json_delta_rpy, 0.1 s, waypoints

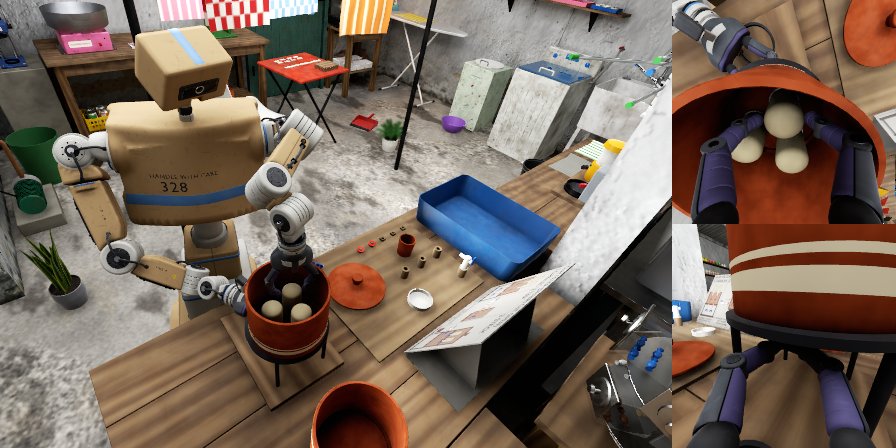R 486 167 105, 69 71 12, 71 -70 1, 0, tips 0 -7 146, 0 6 145. L 499 184 222, -1 1 -100, 3 100 1, 48, tips 0 32 146, 0 -32 146. Base. Camera 1032 54 907, -70 30 -65, 32 94 9

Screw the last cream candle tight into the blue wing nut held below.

{"right": {"position": {"x": 0.0, "y": 0.1, "z": -0.4}, "rotation": {"roll": 0.2, "pitch": 0.6, "yaw": 0.0}, "thumb": {"thumb_x": 0.0, "thumb_y": 25.2, "thumb_z": -15.1}, "index": {"index_x": 0.0, "index_y": -37.0, "index_z": -27.0}}, "left": {"position": {"x": -0.7, "y": 1.9, "z": 0.2}, "rotation": {"roll": -0.4, "pitch": -0.4, "yaw": -6.0}, "grip": 0.22, "thumb": {"thumb_x": 0.0, "thumb_y": -19.0, "thumb_z": -5.5}, "index": {"index_x": 0.0, "index_y": 27.1, "index_z": -8.6}}, "base": {"forward": 0.0, "left": -0.1, "turn_left": 0.0}}
